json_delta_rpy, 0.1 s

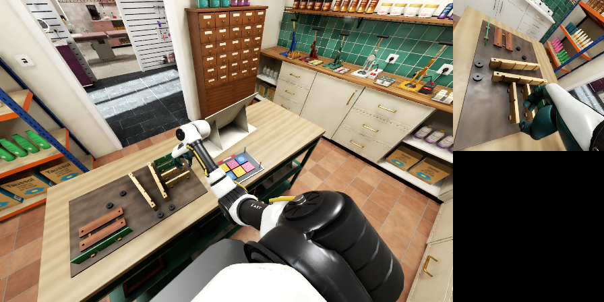R 537 -197 117, -4 -4 -100, 62 78 -6, 26, tips 15 26 124, 24 67 125, 6 67 125, -10 40 66, -21 39 60. Base. Head -40 46. Camera 55 -56 693, 53 -45 -72, -64 -77 0

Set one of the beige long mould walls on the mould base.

{"arm": {"position": {"x": 9.7, "y": 25.4, "z": 0.1}, "rotation": {"roll": 0.3, "pitch": -0.3, "yaw": 6.3}, "grip": 0.29}}
